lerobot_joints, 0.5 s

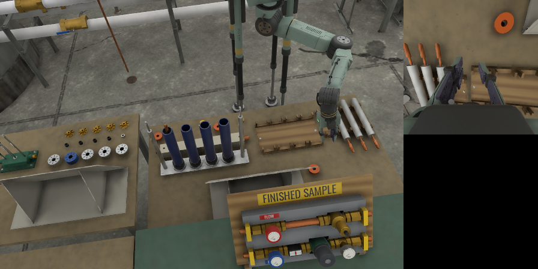R joints -56 81 81 91 -72 -97 -31, 800 142 795, 12 12 -99, -1 -99 -12, 34. Torso joints 618. Base. Camera 1603 -343 2007, -61 -5 -79, 10 99 -13
{"j1.pos": -56.3, "j2.pos": 81.3, "j3.pos": 81.1, "j4.pos": 90.5, "j5.pos": -71.9, "j6.pos": -96.7, "j7.pos": -30.6, "grip.pos": 28, "t1.pos": 618.1, "forward.pos": 0.0, "left.pos": 0.0, "turn_left.pos": 0.0}

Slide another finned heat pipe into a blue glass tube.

{"j1.pos": -52.7, "j2.pos": 82.1, "j3.pos": 83.8, "j4.pos": 69.5, "j5.pos": -70.5, "j6.pos": -95.1, "j7.pos": -15.0, "grip.pos": 28, "t1.pos": 618.7, "forward.pos": -0.1, "left.pos": 0.0, "turn_left.pos": 0.0}
